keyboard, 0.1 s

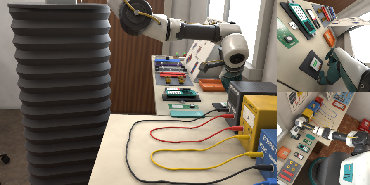R 340 325 964, 35 94 2, -5 0 100, 27, tips 16 18 106, 16 76 108, 7 43 74, -10 40 66, -21 39 60. Base. Camera 1144, 1 31 95, 100 -2 0

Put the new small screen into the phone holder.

-
